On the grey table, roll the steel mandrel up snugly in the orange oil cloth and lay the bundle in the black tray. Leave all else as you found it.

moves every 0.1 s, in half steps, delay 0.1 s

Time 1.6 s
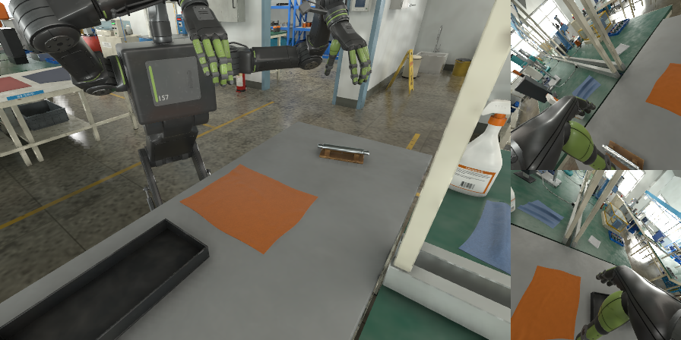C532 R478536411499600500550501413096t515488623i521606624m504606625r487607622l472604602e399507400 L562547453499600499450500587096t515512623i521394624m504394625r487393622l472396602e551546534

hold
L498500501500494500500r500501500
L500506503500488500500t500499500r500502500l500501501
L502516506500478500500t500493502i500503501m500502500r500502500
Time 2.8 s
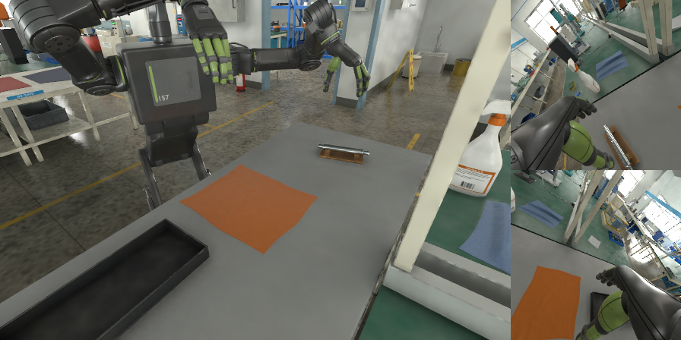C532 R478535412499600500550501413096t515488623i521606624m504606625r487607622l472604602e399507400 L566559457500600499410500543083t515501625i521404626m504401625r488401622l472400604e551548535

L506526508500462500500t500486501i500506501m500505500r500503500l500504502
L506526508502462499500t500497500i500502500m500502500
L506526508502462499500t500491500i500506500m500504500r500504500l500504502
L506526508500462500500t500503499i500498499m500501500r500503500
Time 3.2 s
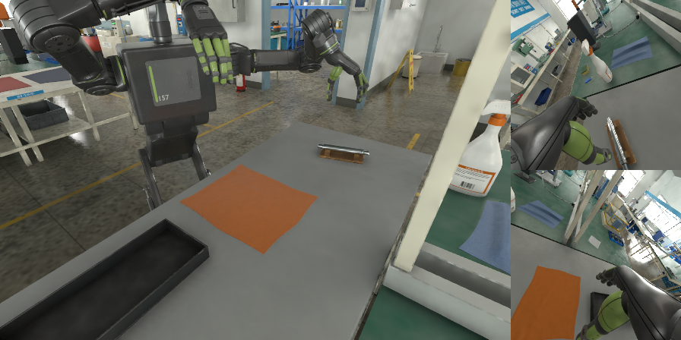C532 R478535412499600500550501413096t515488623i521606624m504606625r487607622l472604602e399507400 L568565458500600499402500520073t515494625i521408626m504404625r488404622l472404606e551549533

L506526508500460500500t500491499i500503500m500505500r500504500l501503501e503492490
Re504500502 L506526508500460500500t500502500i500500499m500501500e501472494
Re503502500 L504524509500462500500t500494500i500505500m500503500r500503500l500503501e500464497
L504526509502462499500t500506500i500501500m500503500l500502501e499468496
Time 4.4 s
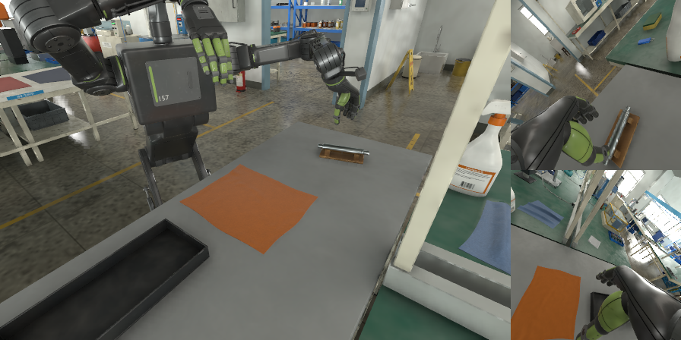C532 R478535412499600500550501413096t515488623i521606624m504606625r487607622l472604602e399507400 L573584463500600500422500437056t515486624i521417625m504415625r488415621l473414609e551536524

L505528507500462500500t500493499i500505500m500504500r500504500l500503500e500496476
L505532507500462500500t500505500i500501500m500504500e500496476
L503536508500462500500t500503500i500502500m500505500r500503500l500503500e500500476
L503540508500462500500e500506476
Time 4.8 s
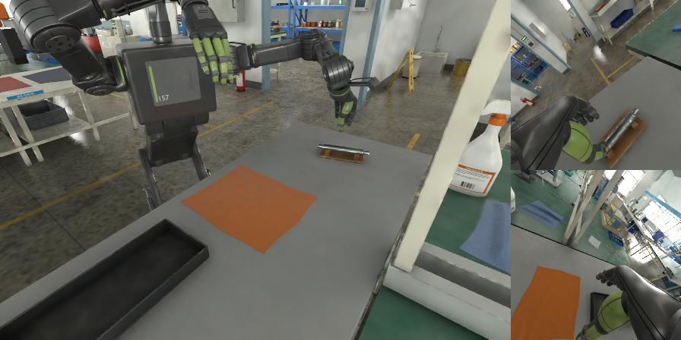C532 R478535412499600500550501413096t515488623i521606624m504606625r487607622l472604602e399507400 L575592465500600500447500415048t515483624i521421626m504420625r488420621l473418609e551535518

L502538506502466499500m499500500r500502500l500502500
L502528503500476500500t500495500i500503500m500501500
L500518503500484500500t500499500i500501500
L498506501500492500500t500495500i500503500m500502500
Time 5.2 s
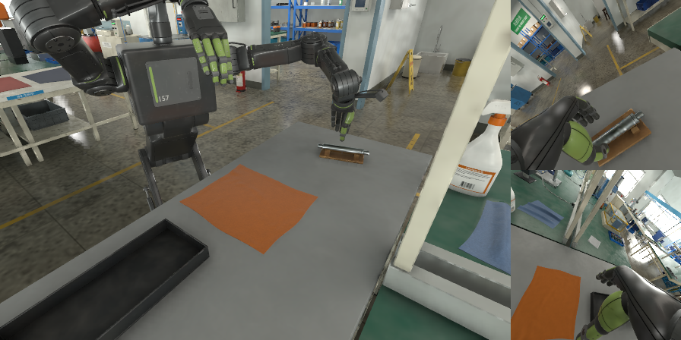C532 R478535412499600500550501413096t515488623i521606624m504606625r487607622l472604602e399507400 L576599466500600500465500406044t515482624i521423626m504422625r488422622l473420609e551538514

L497500502t500502500i500499500m500501500
hold
Li500499500
hold
hold
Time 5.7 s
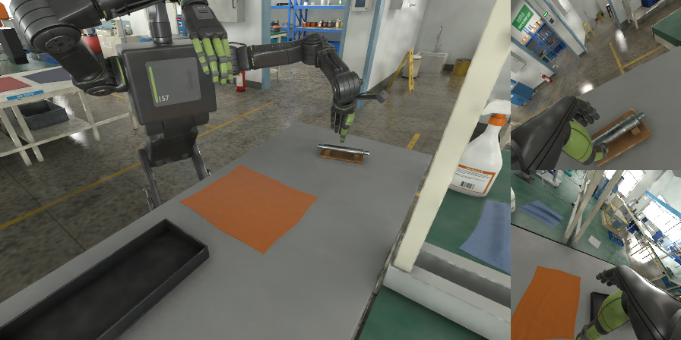C532 R478535412499600500550501413096t515488623i521606624m504606625r487607622l472604602e399507400 L576600466500600500466500406046t515484624i521423626m504423625r488422622l472420609e551538514

L497496500
L496494501
hold
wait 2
L498510501
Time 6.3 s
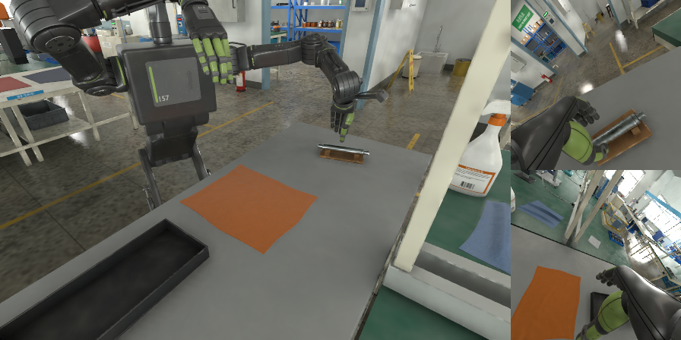C532 R478535412499600500550501413096t515488623i521606624m504606625r487607622l472604602e399507400 L575599466500600500466500406046t515484624i521423626m504423625r488422622l472420609e551538514

L498522501r500501500l500501500
L500534500
L500542500t500499500i500501500r500502500l500502500
L498542501499498498500t500495500i500503500m500502500
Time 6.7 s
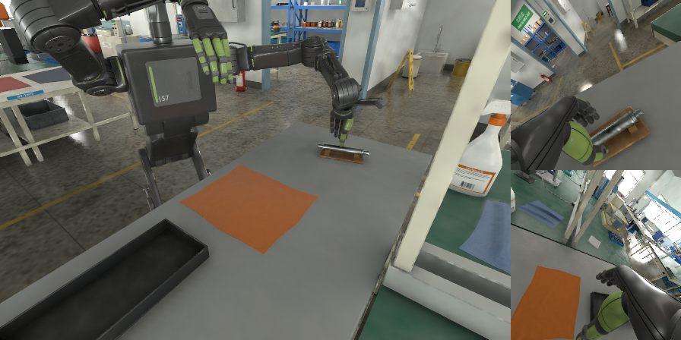C532 R478535412499600500550501413096t515488623i521606624m504606625r487607622l472604602e399507400 L576605466500600500466500406046t515484624i521423626m504423625r488422622l472421609e551539514

L497534502i500505500m500505500r500504500l500504500
L498524501i500505500m500505500r500505500l500504500
L497516500t500496500i500506500m500505500r500505500l500504500
Li500506500m500505500r500505500l500505500
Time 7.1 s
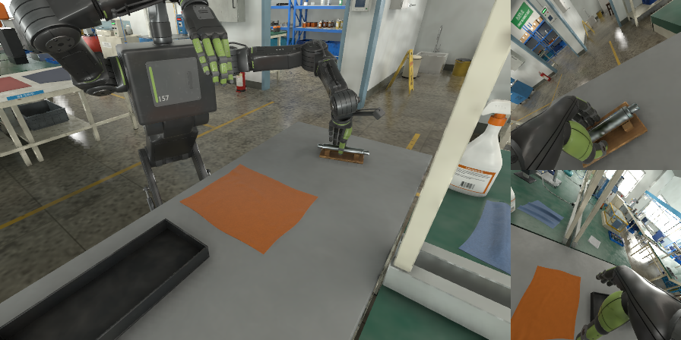C532 R478535412499600500550501413096t515488623i521606624m504606625r487607622l472604602e399507400 L576613466500600500466500406035t515479624i521429626m504428625r488428622l472425609e552543512

Lt500497500i500506500m500505500r500505500l500505500
L498498501t500497500i500506500m500505500r500505500l500505500
Lt500496500i500506500m500505500r500505500l500505500
Lt500496500i500506500m500505500r500505500l500505500
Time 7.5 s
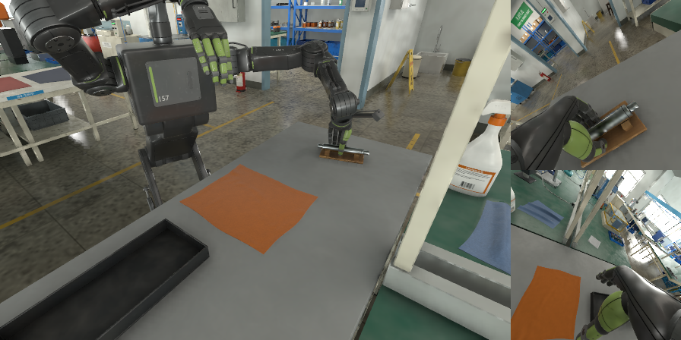C532 R478535412499600500550501413096t515488623i521606624m504606625r487607622l472604602e399507400 L576614466500600500466500406025t515475624i521436626m504434625r488434622l472431609e552543512

L497496500t500496500i500501500m500505500r500505500l500505500
Lt500496500m500505500r499500500l500506500
Lt500496499i500505498m500501499r500501500l500507500
Lt501488497i500510497m500503498r500502499
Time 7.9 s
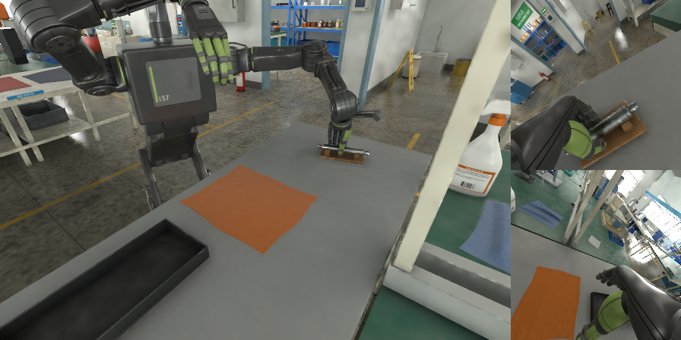C532 R478535412499600500550501413096t515488623i521606624m504606625r487607622l472604602e399507400 L576614466500600500466500406021t515473625i521436626m504437626r487435622l472437609e552543512

Lt501481494i500514496m500505497r500504499
Lt501479493
Lt501479493i499513496m500506498l501502499
Li499513496
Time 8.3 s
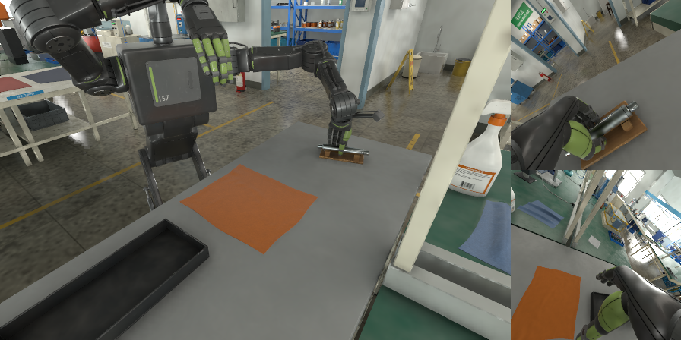C532 R478535412499600500550501413096t515488623i521606624m504606625r487607622l472604602e399507400 L576614466500600500466500406018t516471624i521439626m504438625r488437622l472441609e552543512

Lr501503499
L497494502500500500500t501479493l500501500
hold
R492502499t500501500i500499500m500499500r500499500 L498490501
R487510495500498500500e485498496 L497482500
R477522492500496500500t500504501i500498501m500498500r500497500l500498501e473502490 L493468497500502500500
R464532486499492498500t500502501m500497500 L484454494500508500500
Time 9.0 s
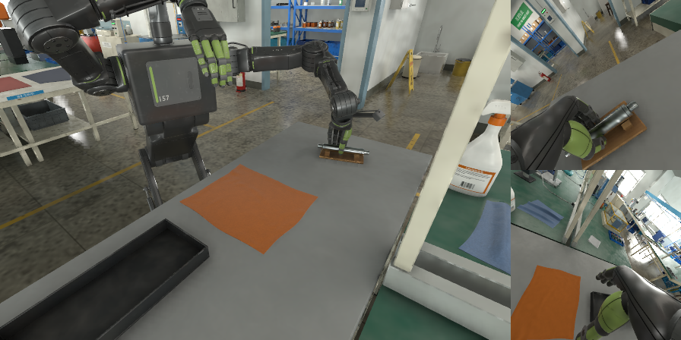C532 R477537411499600500551501414096t515489623i521604624m504606625r487606622l472604602e395507399 L576612466500600500466500406018t516471624i521438626m504438625r488438621l472441609e552542513

R455544481500492500500t500504501i500496501m500495500r500496500l500497502 L472442488499516498500
R453548479500490500500t500507501i500495501m500499500r500497500 L459438477499526498500e497472500
R453550479500490500500t500505500i500495500m500496500r500496500 L450446471500532500500e496472491
R453550479500490500500t500509502i500496501r500496500l500497502 L445460470500536500500e495476486
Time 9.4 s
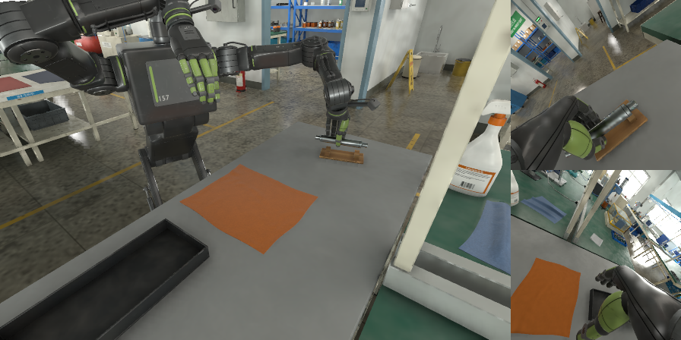C532 R468547407499600500556500417090t515495625i521600626m504602625r488601622l472601604e384515393 L569601462500600500452500412018t516471624i521438626m504438625r488438621l472441609e551537513

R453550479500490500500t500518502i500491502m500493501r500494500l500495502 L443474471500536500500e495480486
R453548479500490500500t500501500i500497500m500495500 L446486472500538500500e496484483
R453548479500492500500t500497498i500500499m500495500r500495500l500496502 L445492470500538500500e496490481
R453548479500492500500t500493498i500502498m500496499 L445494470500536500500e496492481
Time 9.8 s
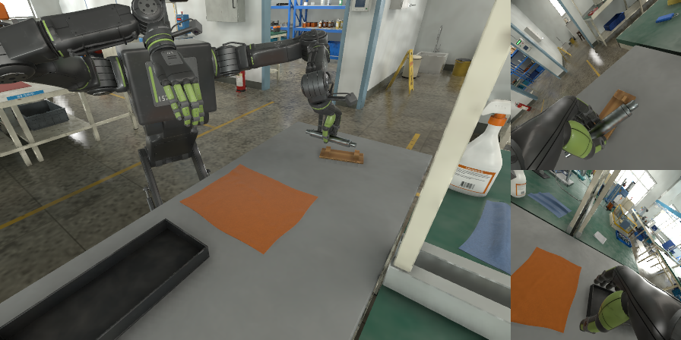C532 R459558402499600500562500422074t515505626i521593627m504595626r488595622l473593608e372524390 L558598456500600500430500429018t516471624i521438626m504438625r488438621l472441609e550534510

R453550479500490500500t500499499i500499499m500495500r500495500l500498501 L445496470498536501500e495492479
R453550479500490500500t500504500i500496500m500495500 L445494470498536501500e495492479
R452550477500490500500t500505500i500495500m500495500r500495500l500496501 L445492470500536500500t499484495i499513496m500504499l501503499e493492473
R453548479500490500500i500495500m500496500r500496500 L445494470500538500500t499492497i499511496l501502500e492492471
